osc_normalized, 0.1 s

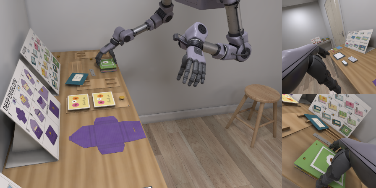R 351 -439 31, 2 7 -100, 99 -15 1, 96, tips 18 -14 122, 26 104 123, 5 103 124, -16 102 121, -42 110 98. L 329 401 300, 45 18 -87, -30 -89 -34, 96, tips 15 12 123, 26 -105 124, 5 -106 125, -16 -106 122, -40 -102 103. Base. Camera 875 1129 752, -39 -77 -50, -90 44 3

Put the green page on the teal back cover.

[0.006, -0.003, -0.009, 0.000, 0.000, 0.000, -0.80, 0.000, 0.000, 0.000, 0.000, 0.000, 0.000, 0.000, 0.000, 0.000, 0.000, 0.000, 0.000, 0.000, 0.000, 0.000, 0.000, 0.000, 0.000, 0.000, 0.000, 0.000, -1.00, 0.000, 0.000, 0.000, 0.000, 0.000, 0.000, 0.000, 0.000, 0.000, 0.000, 0.000, 0.000, 0.000, 0.000, 0.000, 0.000, 0.000, 0.000]
